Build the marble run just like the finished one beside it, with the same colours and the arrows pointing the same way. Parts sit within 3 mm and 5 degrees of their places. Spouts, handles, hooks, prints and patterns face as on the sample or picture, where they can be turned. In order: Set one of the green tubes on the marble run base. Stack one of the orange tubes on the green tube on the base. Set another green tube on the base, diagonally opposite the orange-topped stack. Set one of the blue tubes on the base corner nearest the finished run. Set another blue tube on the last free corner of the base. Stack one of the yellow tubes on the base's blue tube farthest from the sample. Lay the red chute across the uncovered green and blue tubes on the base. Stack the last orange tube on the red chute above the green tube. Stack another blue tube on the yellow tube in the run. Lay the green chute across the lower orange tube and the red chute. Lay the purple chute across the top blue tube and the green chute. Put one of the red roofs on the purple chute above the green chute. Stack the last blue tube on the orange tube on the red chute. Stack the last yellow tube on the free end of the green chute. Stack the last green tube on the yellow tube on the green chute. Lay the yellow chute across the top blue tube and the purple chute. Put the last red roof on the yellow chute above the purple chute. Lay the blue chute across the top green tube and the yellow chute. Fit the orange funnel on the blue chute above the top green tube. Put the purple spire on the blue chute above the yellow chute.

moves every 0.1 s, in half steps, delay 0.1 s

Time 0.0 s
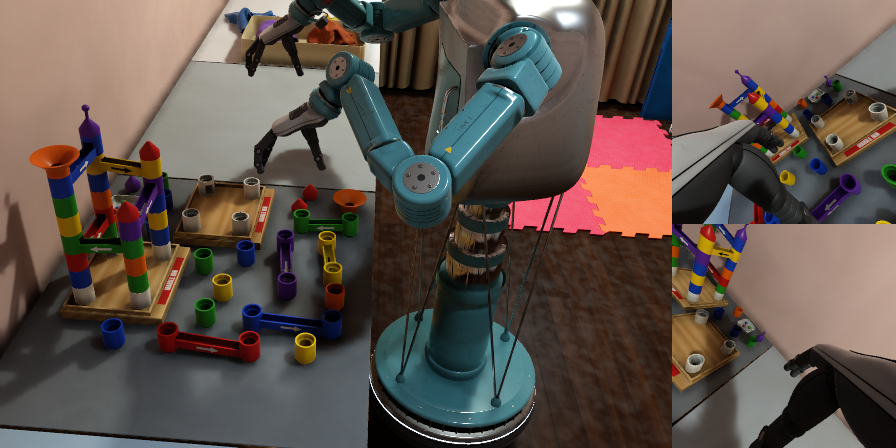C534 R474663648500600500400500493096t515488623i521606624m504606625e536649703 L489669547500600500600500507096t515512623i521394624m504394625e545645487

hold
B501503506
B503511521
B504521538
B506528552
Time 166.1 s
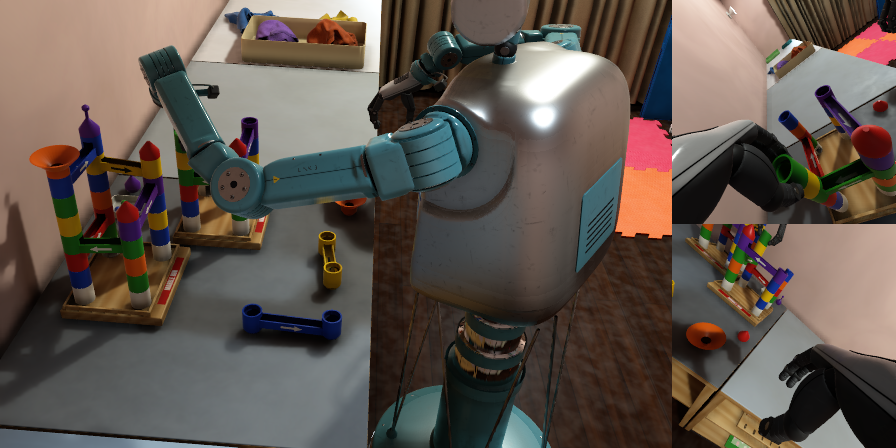C534 R546691640500600500401500515057t515511624i521582626m504583626e641640650 L433669569504600500520499402030t515477624i521431625m503433625e473652496

Lt500501500i499498500m500498500
Lt500502500i500498500m500498500
Lt500505500i500495500m500494500
Lt500508500i500491500m500489500
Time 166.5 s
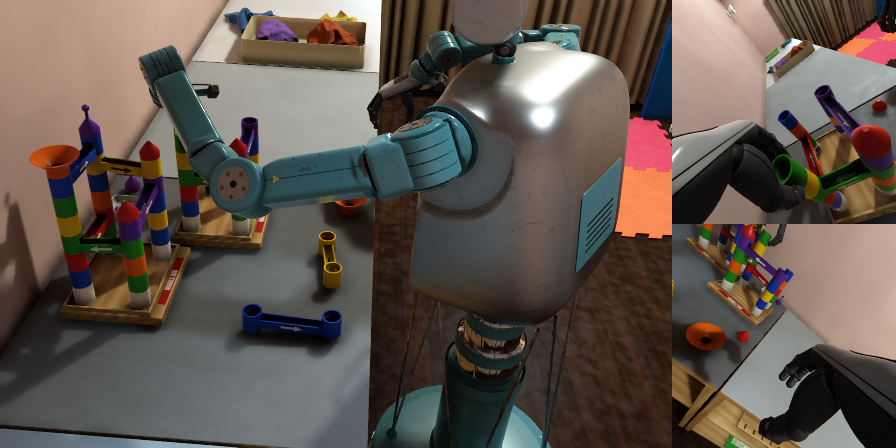C534 R546691640500600500401500515057t515511624i521582626m504583626e641640650 L433670569504600500520499402035t515479624i521428626m503430625e473652496

Lt500506500i500493500m501491500
L500490500
L500468500
L508446496500502500500
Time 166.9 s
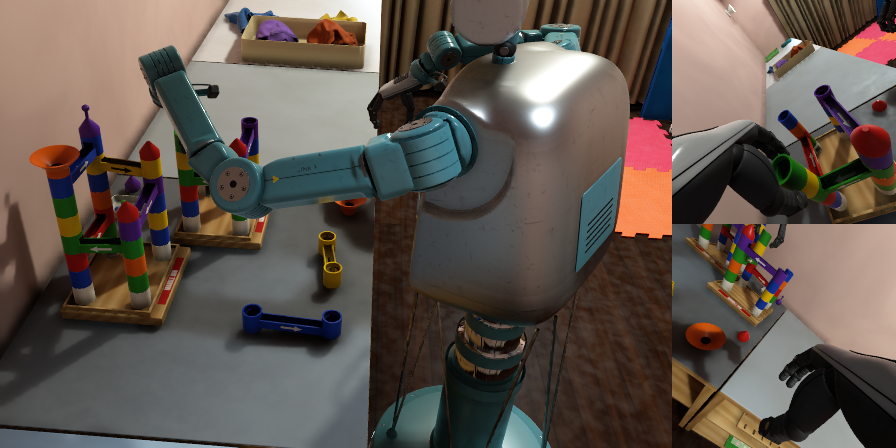C534 R546691640500600500401500515057t515511624i521582626m504583626e641640650 L433669569504600500520499402051t515486624i521421626m504420625e473652496

L522430487500504500500
L543430472500512500500
L567444458500522500500
L583464450500532500500e496506455
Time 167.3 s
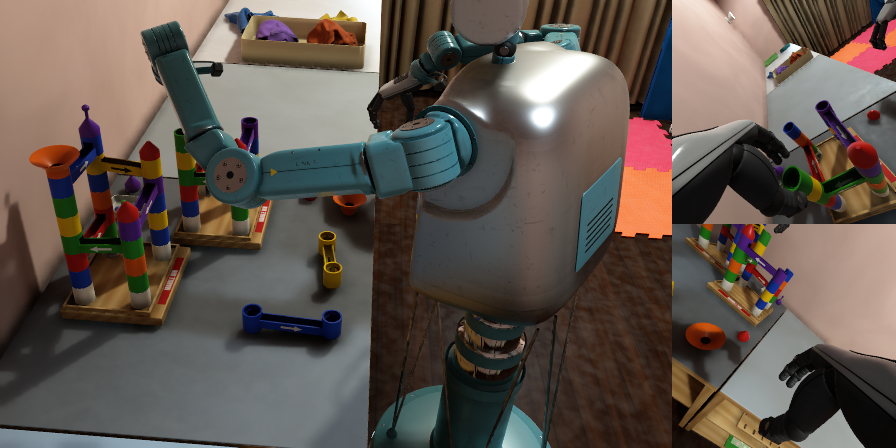C534 R546691640500600500401500515057t515511624i521582626m504583626e641640650 L437656566504600500516499401051t515486624i521420626m504420625e471647495

L587478448500538500500e498504443
L586488449500540500500e497496438
L582498451498540499500e500496440
L578506456498538499500e502496444
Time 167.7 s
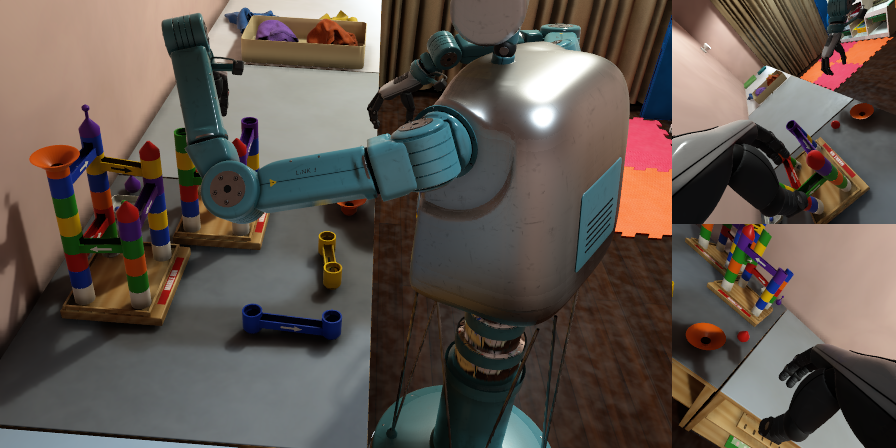C534 R546691640500600500401500515057t515511624i521582626m504583626e641640650 L455650556502600499491499400051t515486624i521420626m504420625e471648484

L574512461500538497500e506500452
L570520463500540497500
L568526466501540498500
L567534470501540498500
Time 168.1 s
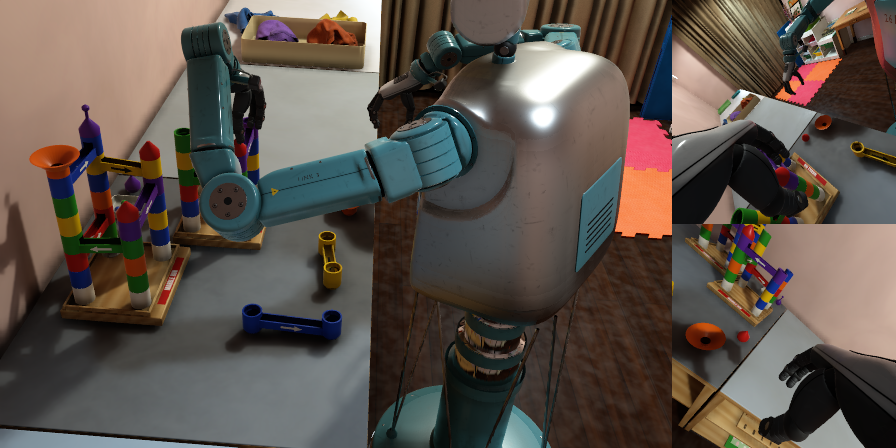C534 R546691640500600500401500515057t515511624i521582626m504583626e641640650 L470652547502600498464499407051t515486624i521420626m504420625e472648474

L562542474500540500500
L557550480500540500500
L552558484500538500500
L550562487501538498500
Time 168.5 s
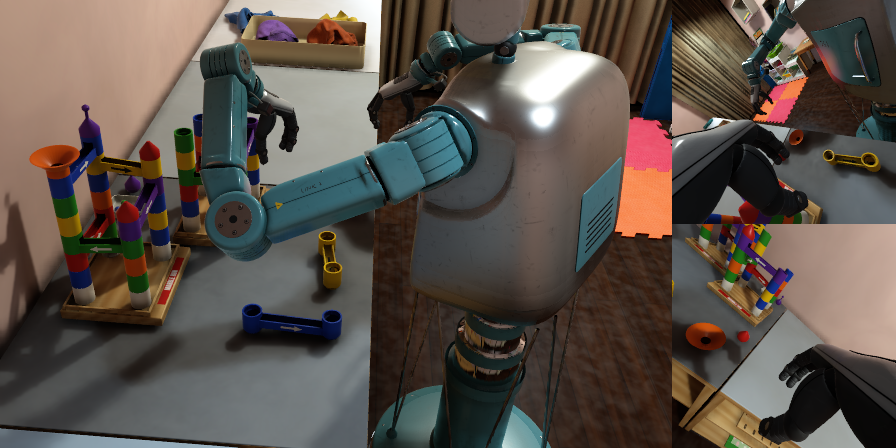C534 R546691640500600500401500515057t515511624i521582626m504583626e641640650 L484660541501600499439499421051t515486624i521420626m504420625e475654469

L547566490501538498500
L545570496500538500500
L544574501500538500500
L545576504500540500500
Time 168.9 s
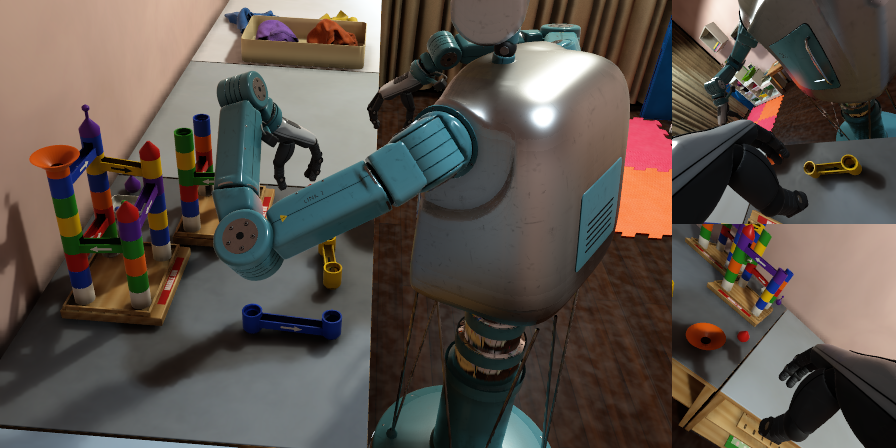C534 R546691640500600500401500515057t515511624i521582626m504583626e641640650 L494674539500600499419500441051t515486624i521420626m504420625e478662468

L547580508500538500500
L549584512500538500500
L546590515503538500500
L539588514503534500500
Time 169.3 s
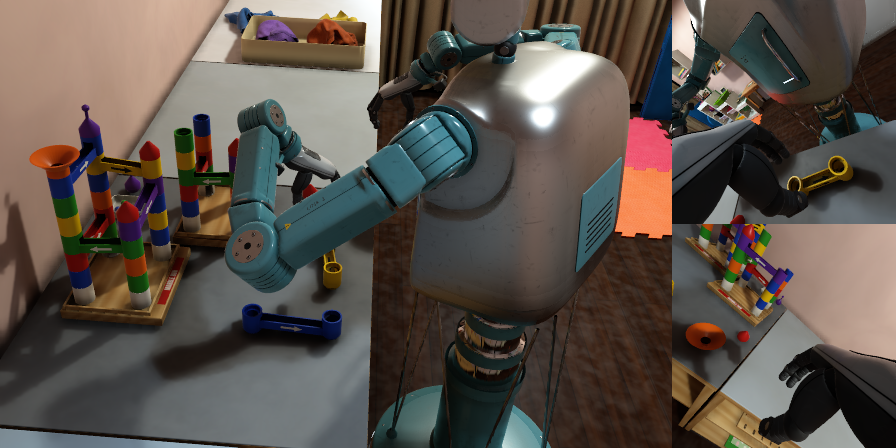C534 R546691640500600500401500515057t515511624i521582626m504583626e641640650 L504691541500600499406500466051t515486624i521420626m504420625e483670472

L526578509500526500500
L512562504500518500500
L504546501500512500500
L502528501
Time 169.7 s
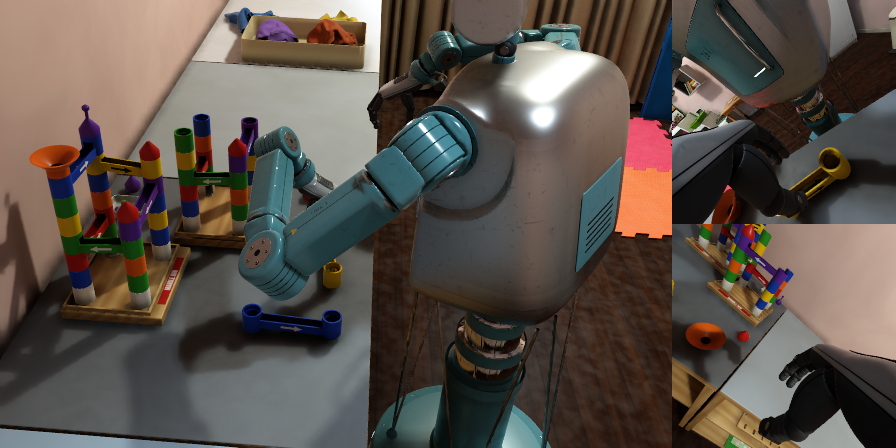C534 R546691640500600500401500515057t515511624i521582626m504583626e641640650 L510708543501600500401500486051t515486624i521420626m504420625e487677475

L502514501
L500506500
hold
hold
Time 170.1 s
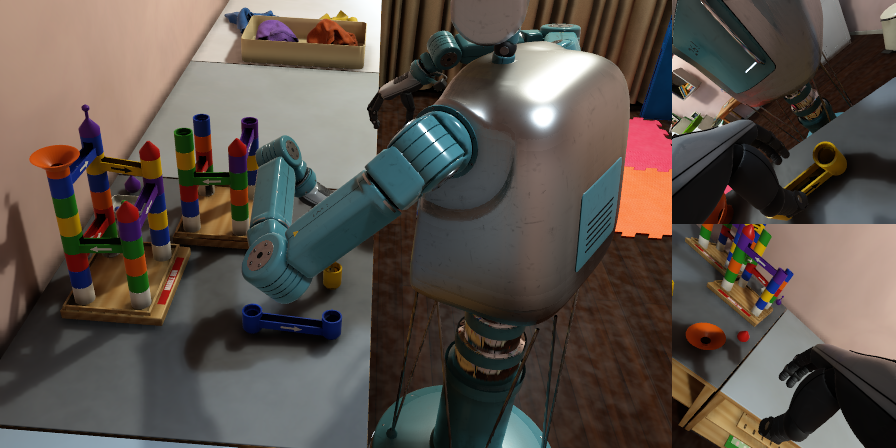C534 R546691640500600500401500515057t515511624i521582626m504583626e641640650 L510712543500600500401500488051t515486624i521420626m504420625e488678476

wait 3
L499510502t500494500i500505500m500505500
L499522502502500501500
L499528502t500494500i500505500
L500528500t500496500i500506500m500504500
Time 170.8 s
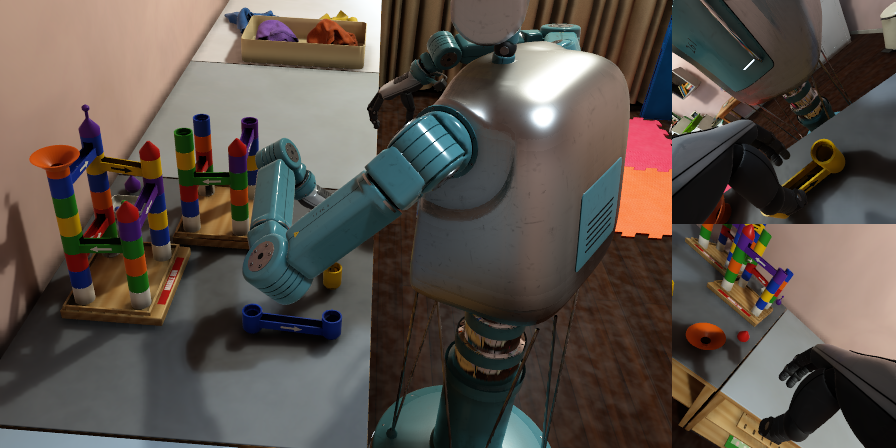C534 R546691640500600500401500515057t515511624i521582626m504583626e641640650 L510714543500600500401500488044t515483624i521424626m504423625e489678475

L500530500t500496500i500506500m500504500
L500528500t500496500i500506500m500504500
L500522500t500496500i500506500m500504500
L500516500t500496500i500506500m500504500
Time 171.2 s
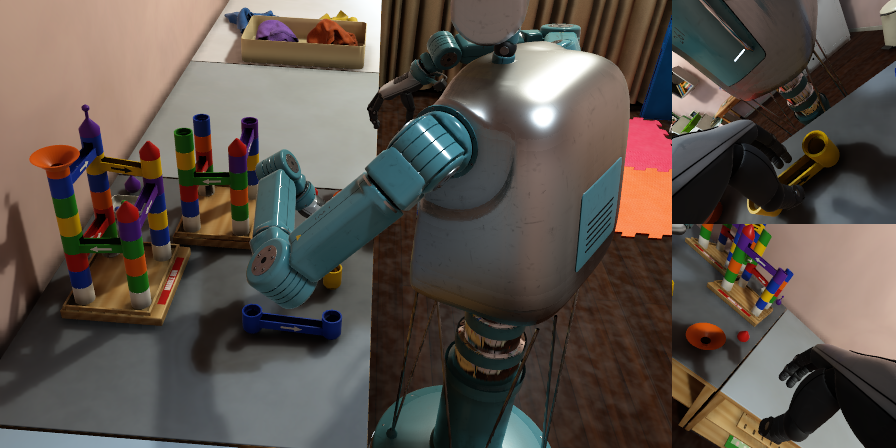C534 R546691640500600500401500515057t515511624i521582626m504583626e641640650 L510721543500600500401500488034t515478624i521431626m504428625e490680475

L500512500t500496500i500506500m500504501
L500508500t500496500i500506500m500504501
L500506500t500495500i500506500m500505500
Lt500501500i500501500m500506500
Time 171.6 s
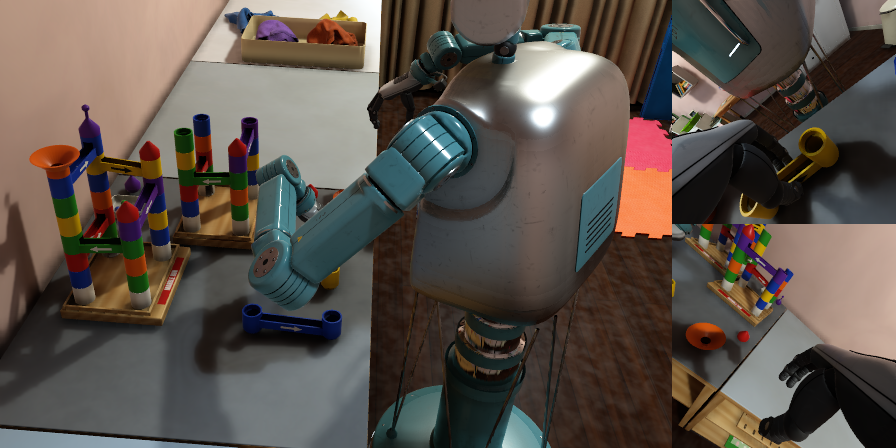C534 R546691640500600500401500515057t515511624i521582626m504583626e641640650 L509723543500600500401500488024t515474625i521437626m504433626e491680475

Lt500501500m500506500
Lm500506500
Lt500495499i500505499m500500499
Lt501490498i500507498m500500499
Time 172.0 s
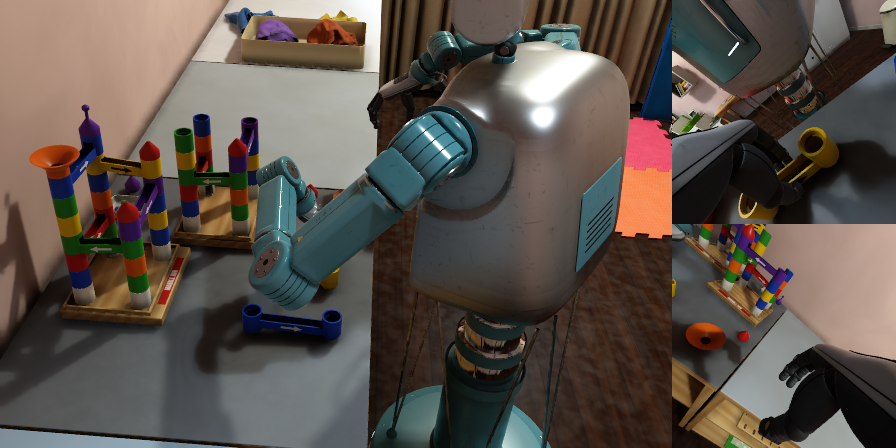C534 R546691640500600500401500515057t515511624i521582626m504583626e641640650 L510724543500600500401500488022t515475625i521438626m504439626e491680475

Lt501487497i500508497m500501498
L500488500i500508498
L500466500m500503499
L496438505
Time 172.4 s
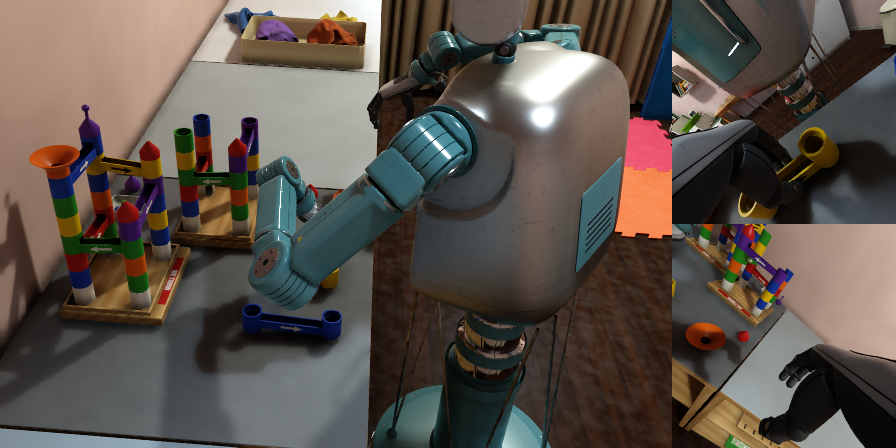C534 R546691640500600500401500515057t515511624i521582626m504583626e641640650 L510723543500600500401500488020t515473624i521439626m504438625e491680474

L492418514500496500500
L485408526500486500500
L475406544500476500500
L468410556498470499500
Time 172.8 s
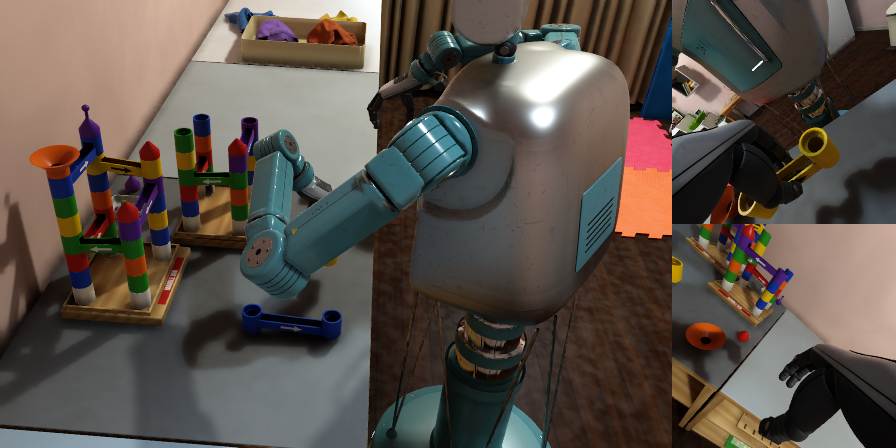C534 R546691640500600500401500515057t515511624i521582626m504583626e641640650 L508707546499600501401500484020t515473624i521439626m504438625e487676478

L465414564498464499500
L462420567500462500500
L465426566502462501500
L466430565502460501500
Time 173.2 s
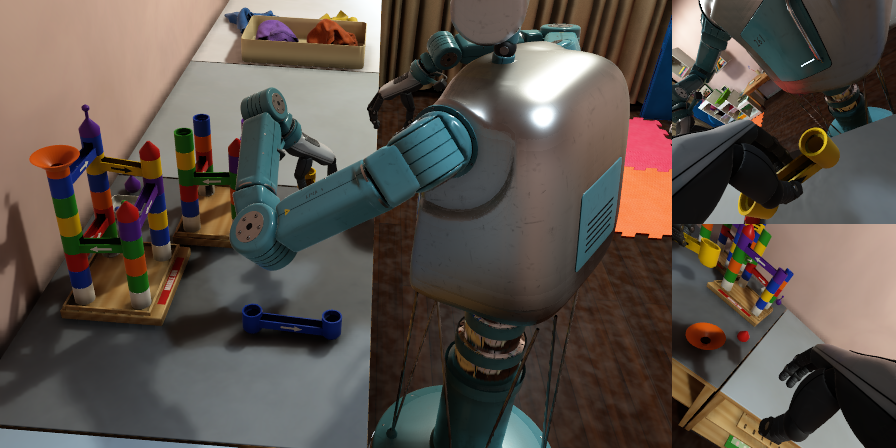C534 R546691640500600500401500515057t515511624i521582626m504583626e641640650 L501689559500600500408500460020t515473624i521439626m504438625e481670489

L466434565500460500500
L468436563500460500500
L466438562502460501500
L462444561502460501500
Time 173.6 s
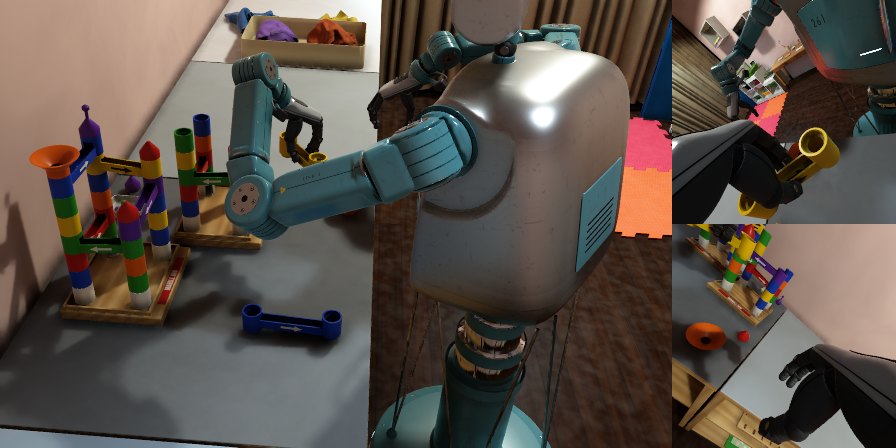C534 R546691640500600500401500515057t515511624i521582626m504583626e641640650 L493675573500600499424499435020t515473624i521439626m504438625e478662500

L456450562502462501500
L447458560502462501500
L437466560500460500500
L427476558500460500500
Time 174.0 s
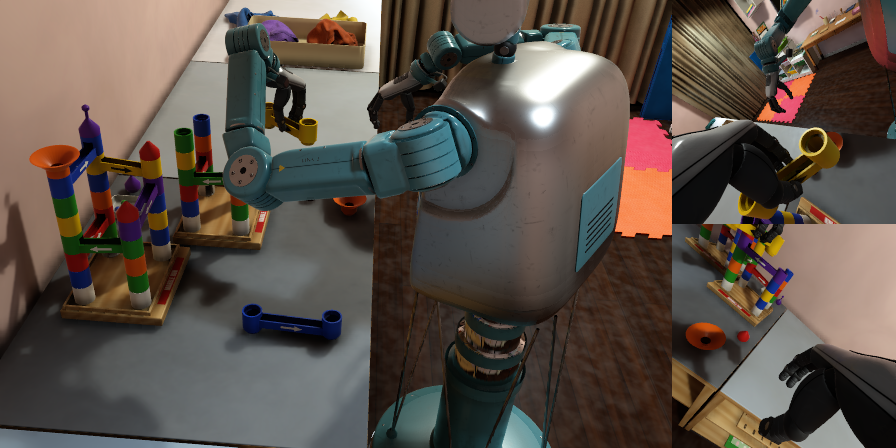C534 R546691640500600500401500515057t515511624i521582626m504583626e641640650 L486665584500600500442500418020t515473624i521439626m504438625e477654509

L418486556502460501500
L410496553500462503500
L405504554500462503500
L410510547500468503500
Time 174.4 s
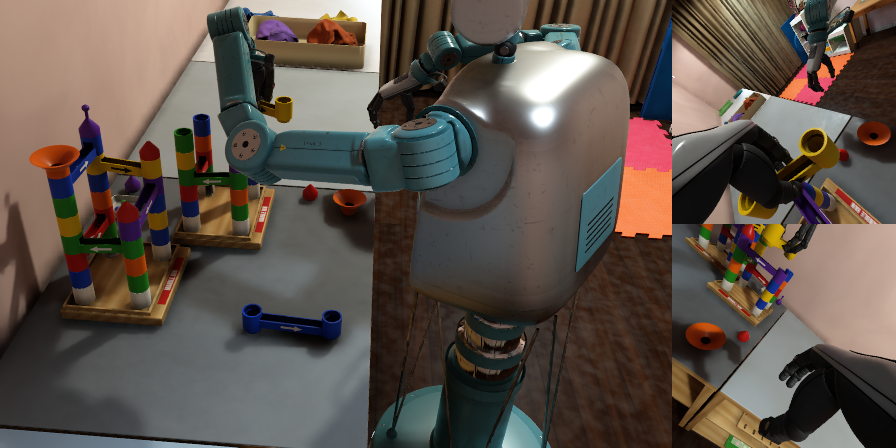C534 R546691640500600500401500515057t515511624i521582626m504583626e641640650 L467660598500600499471499404020t515473624i521439626m504438625e477645517

L422516537502474501500
L442518527502482501500
L461520518502490504500
L477516510500494503500
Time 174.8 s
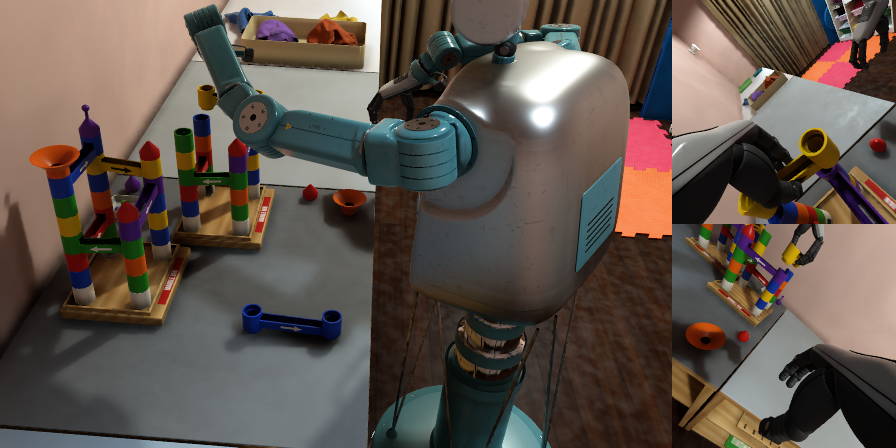C534 R546691640500600500401500515057t515511624i521582626m504583626e641640650 L451663606501600499491499400020t515473624i521439626m504438625e480637525

L489512504
Lt502490498i499509497
hold
L500500500502500501500
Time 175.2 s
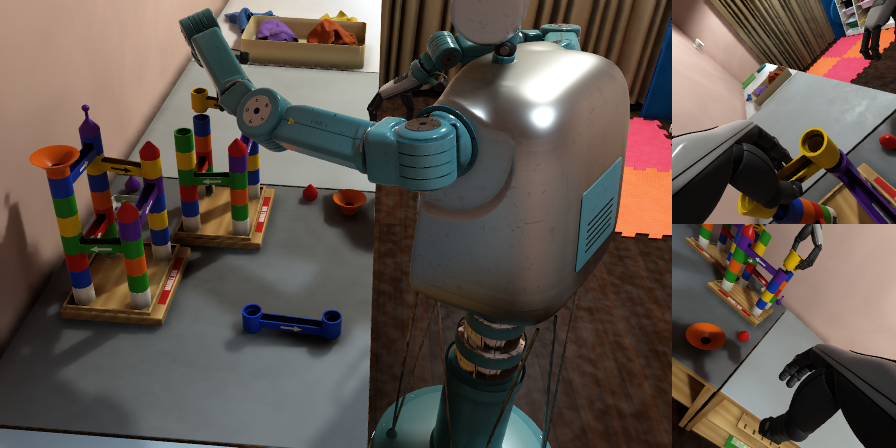C534 R546691640500600500401500515057t515511624i521582626m504583626e641640650 L448665607500600499493499400020t515473624i521439626m504438625e481636527

hold
hold
hold
L502504497500498500500
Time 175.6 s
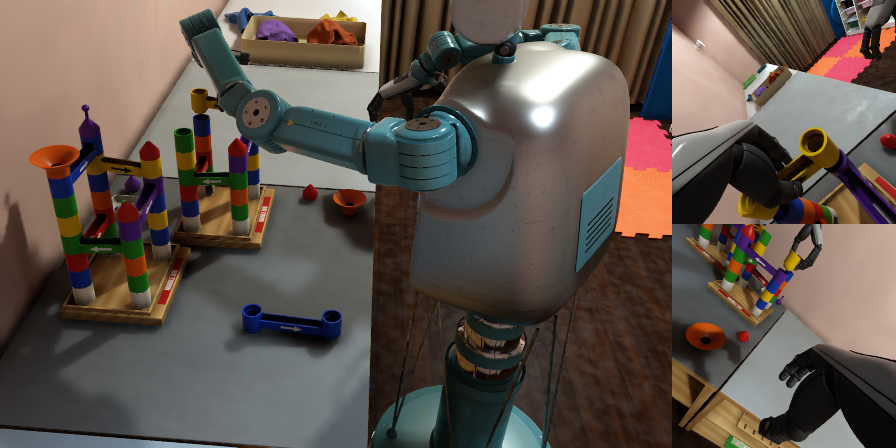C534 R546691640500600500401500515057t515511624i521582626m504583626e641640650 L448665607500600500494500400020t515474625i521440626m504438625e481637526

L504508495501494498500
L501512496501494498500
L501514498
L500516500
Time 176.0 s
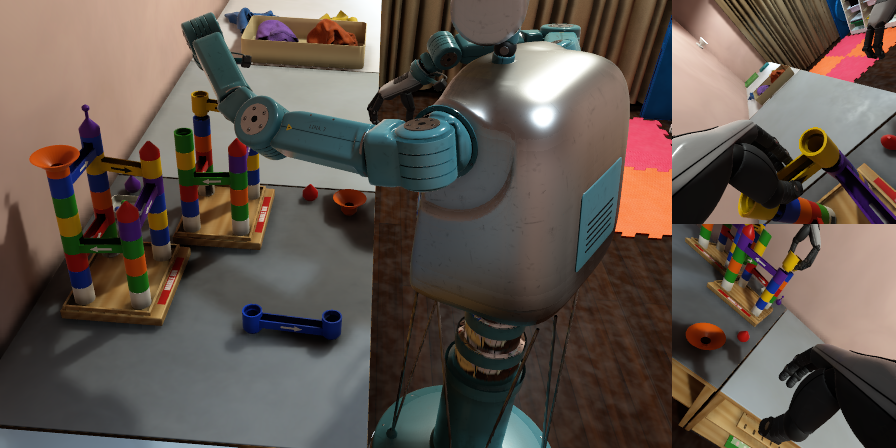C534 R546691640500600500401500515057t515511624i521582626m504583626e641640650 L449666607500600501496501400020t515474625i521440626m504438625e480639525

L500516500
L500510500
hold
L500504500
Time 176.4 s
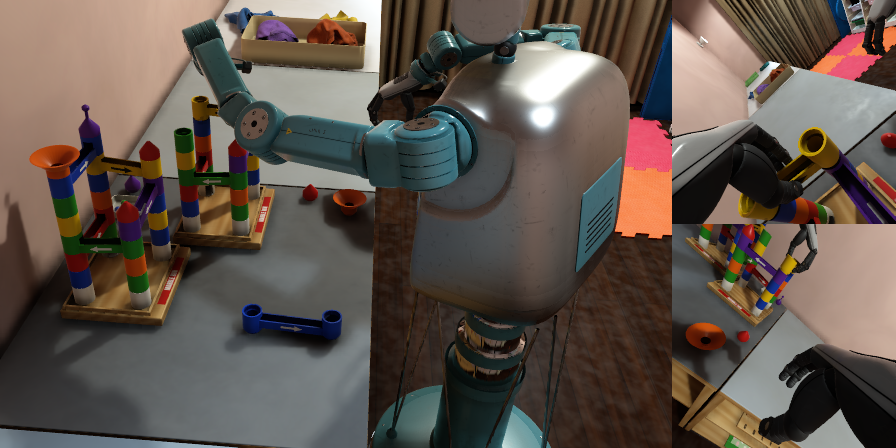C534 R546691640500600500401500515057t515511624i521582626m504583626e641640650 L449669607500600501497501400020t515474625i521440626m504438625e480641524

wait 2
L500504500t502481495i499513495m500504498
L500508500t503470489i499520491m501508496
L500512500t504465486i499523489m501509496
L500514500
L501520498i499523490m500509497
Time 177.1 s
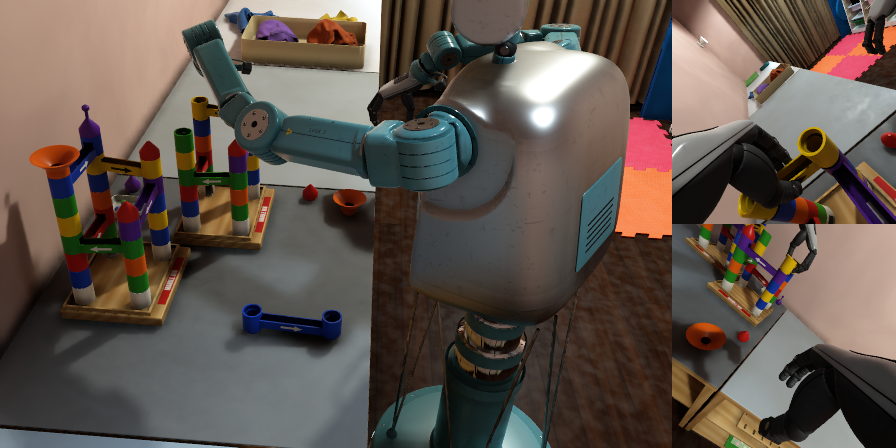C534 R546691640500600500401500515057t515511624i521582626m504583626e641640650 L449670607500600501497501400018t515473624i521440625m505439624e480641524

L501520498
L501526498
L502532497
L502532497i496522490m500510495
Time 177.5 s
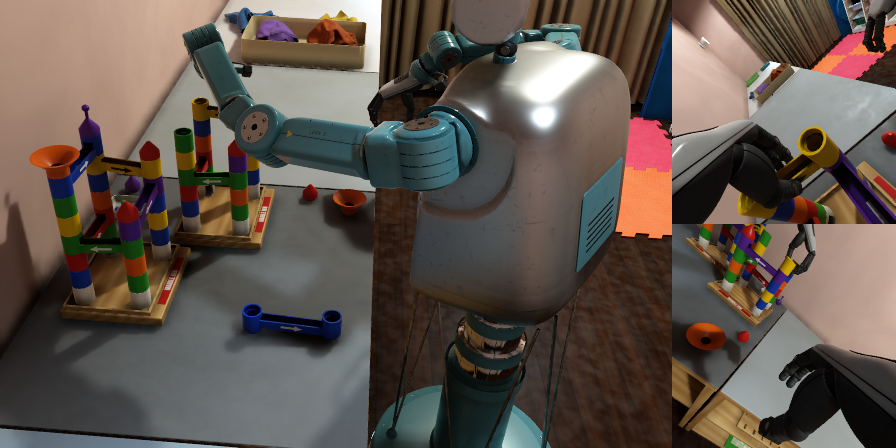C534 R546691640500600500401500515057t515511624i521582626m504583626e641640650 L449671607499600502497502400017t515472624i524440626m504439625e480642524

hold
hold
L501516498t501482495i497512496m500505498
L500504500t500499500i499500500m500500501
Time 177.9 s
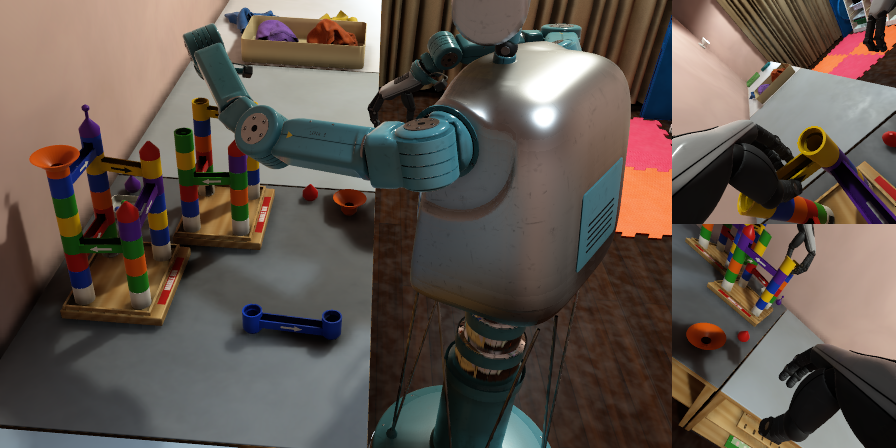C534 R546691640500600500401500515057t515511624i521582626m504583626e641640650 L449671607499600502497502400017t515472624i525440626m504439624e480643523

L500502500t500501500i499499500m500499500
L498502499t500501500i500499500m500499500
Lt500501500i500498500m500498500
Lt500502500i501498500m500497500
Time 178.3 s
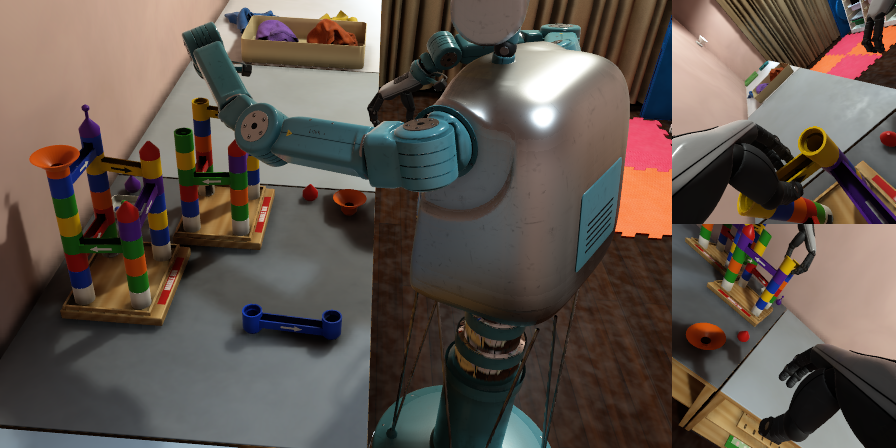C534 R546691640500600500401500515057t515511624i521582626m504583626e641640650 L449671607500600500497500400022t515475624i524438626m504437625e480642524

L500500500t500507500i500489499m500491500
Lt500512500i498484499m500486500
L500486500t500514500i498482500m500484501
L500464500t500509500i498488500
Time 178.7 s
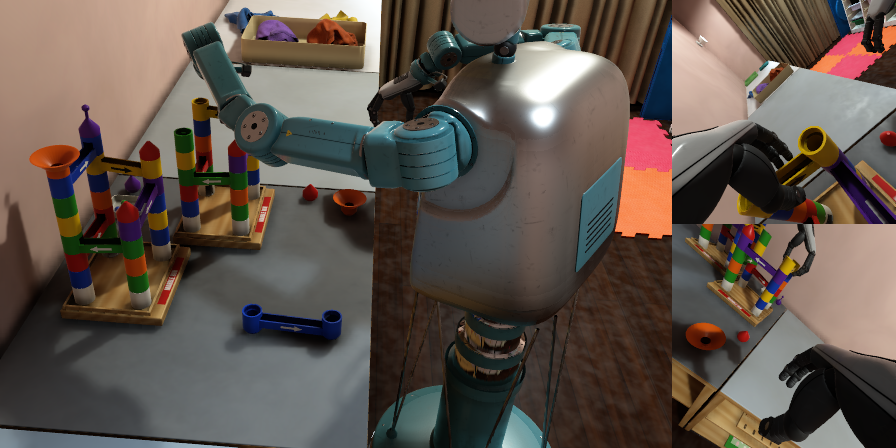C534 R546691640500600500401500515057t515511624i521582626m504583626e641640650 L449671606500600500497500400042t515483625i523425625m504426625e480642524

L512442501m500494500
L527430500t500501500i499499500
L554440501500498500500i499500500
L582466501500496500500
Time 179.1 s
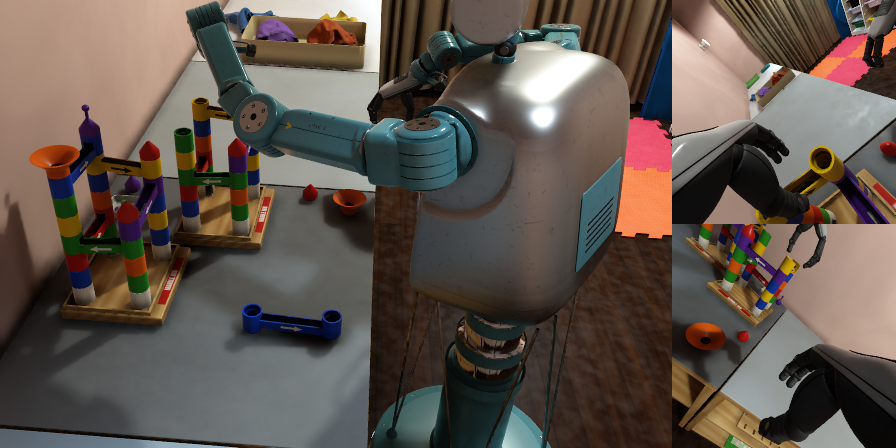C534 R546691640500600500401500515057t515511624i521582626m504583626e641640650 L452658607500600501497501400057t515490624i522417625m504418625e480637525

L597502500500492500500e496542479
L599530502500486500500
L584558501500480497500
L569578502500476497500
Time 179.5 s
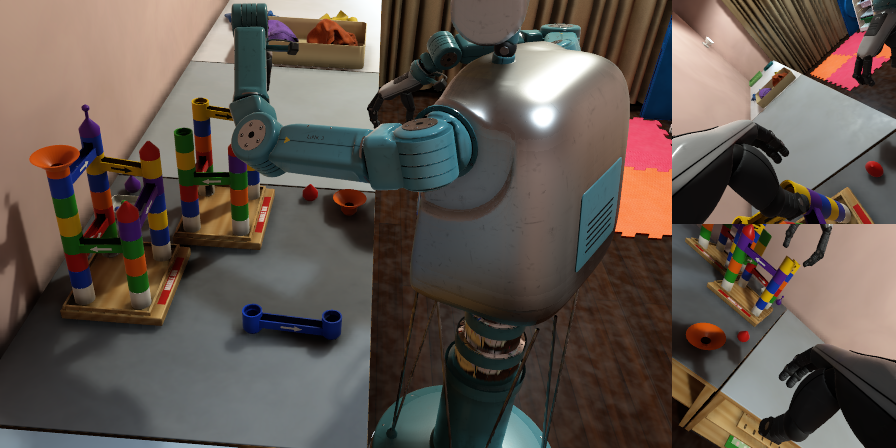C534 R546691640500600500401500515057t515511624i521582626m504583626e641640650 L472660607499600501505501400057t515490624i521417625m504417625e479645521

L555592504498474499500
L546596505500474500500
L543598510501474498500
L542598514501474498500
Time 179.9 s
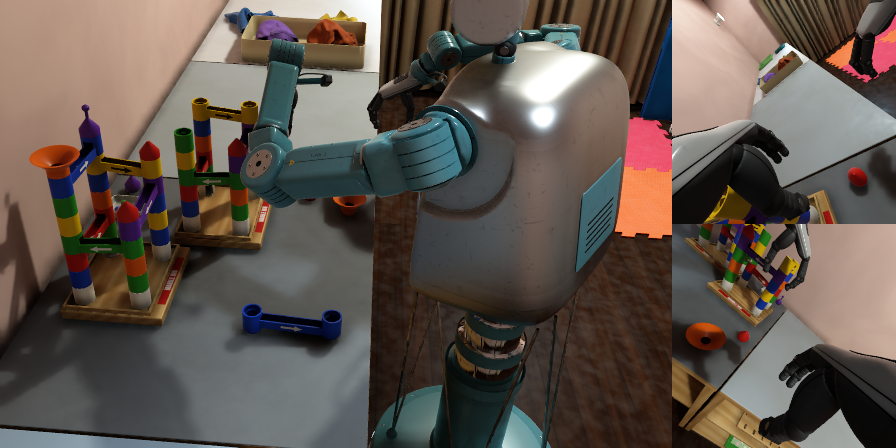C534 R546691640500600500401500515057t515511624i521582626m504583626e641640650 L483679608500600500524501403057t515490624i521417625m504417625e483659518

L546596519500476500500
L547594520499478502500
L543586520500482500500
L532572517500486500500
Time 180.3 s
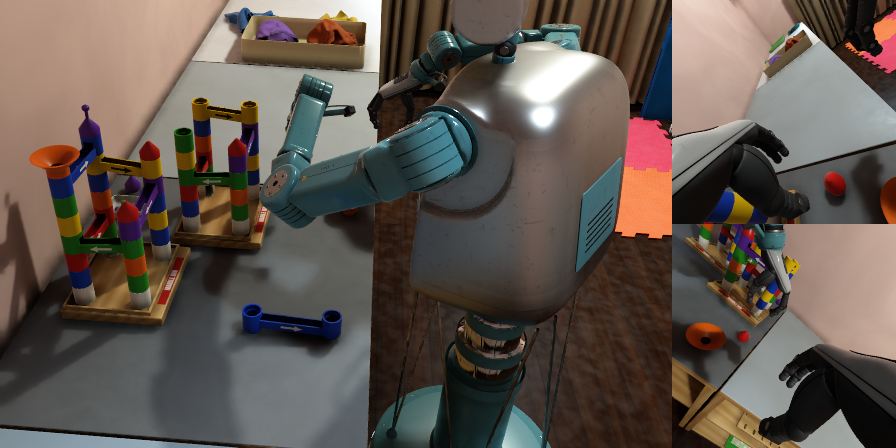C534 R546691640500600500401500515057t515511624i521582626m504583626e641640650 L493699611500600500540500408057t515490624i521417625m504417625e491670519

L520554510500492500500
L511538506
L506524502
L502512501
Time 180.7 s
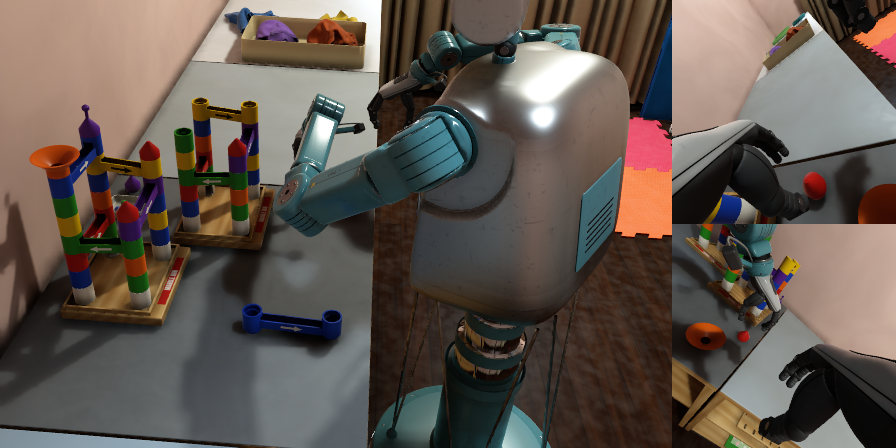C534 R546691640500600500401500515057t515511624i521582626m504583626e641640650 L497710613500600500545500411057t515490624i521417625m504417625e497675520

L500504500
hold
hold
L500500500
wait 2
L500516500t500497500i500503500m500503500
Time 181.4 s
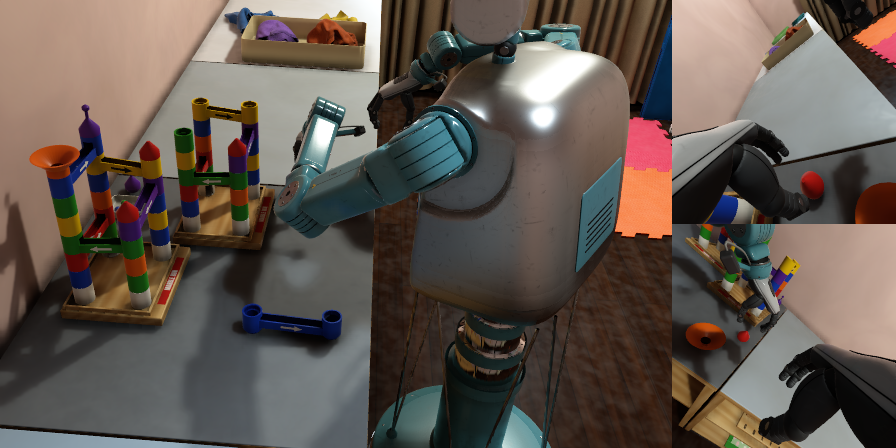C534 R546691640500600500401500515057t515511624i521582626m504583626e641640650 L497711614500600500545500411057t515490624i521417625m504417625e498676520

L501534498t500495500i500505500m500505500
L501542498t500495500i500505500m500505500
L502542501t500495500i500505500m500505500e504508495
L502538501t500496500i500505500m500505500
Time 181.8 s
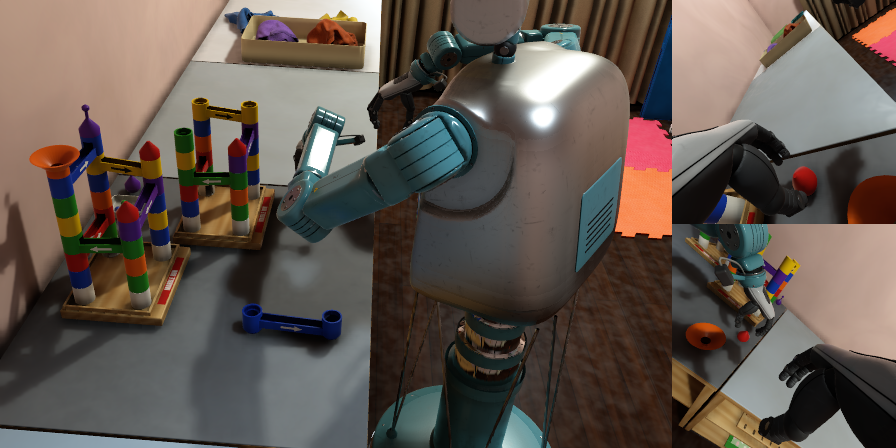C534 R546691640500600500401500515057t515511624i521582626m504583626e641640650 L497718613500600500545500411048t515485625i521422626m504422625e499678519

L500532500t500496500i500505500m500505500
L498524499t500496500i500505500m500505500
L500518500t500496500i500505500m500505500
L500512500t500496500i500505500m500505500
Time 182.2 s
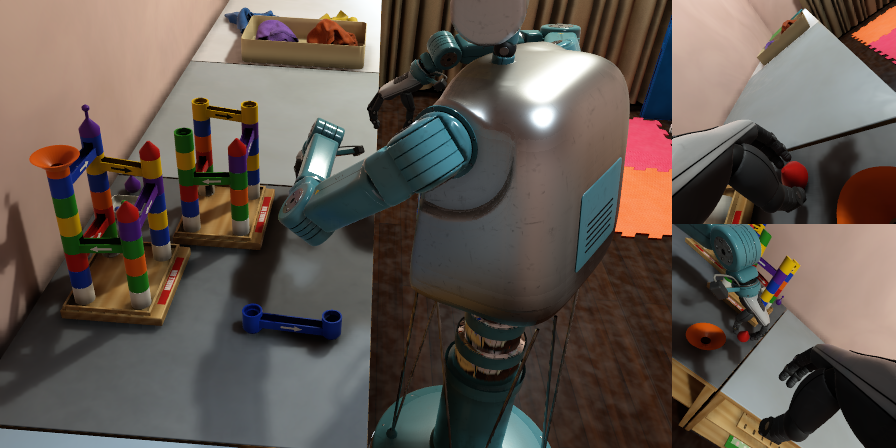C534 R546691640500600500401500515057t515511624i521582626m504583626e641640650 L497724613500600500545500411037t515481625i521428626m504428625e500679519

L500506500t500495500i500506500m500505500
Lt500500499i500501500m500505500
Lt500496499i500503499m500501499
Lt501490498i500506498m500501499
Lt501484497i500509498m500502499
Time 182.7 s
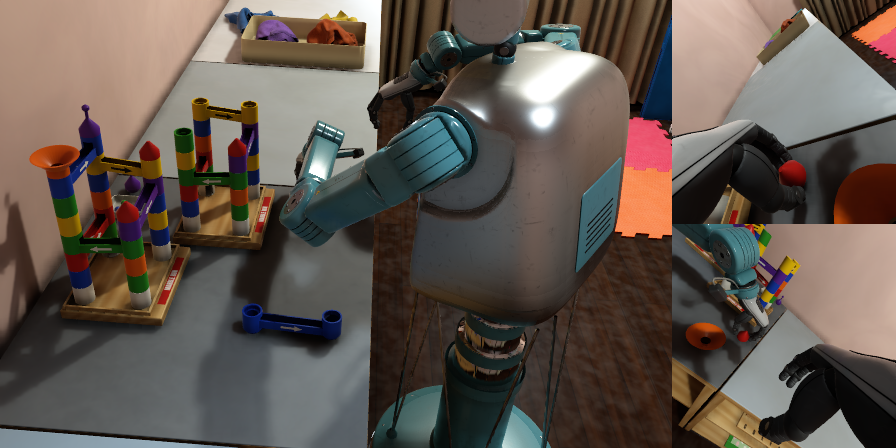C534 R546691640500600500401500515057t515511624i521582626m504583626e641640650 L497725613500600500545500411033t515480624i521431625m504432625e500680519

Lm500503499
L500488500i499509498m500504499
L500468500t501486497i499510497
L497440500
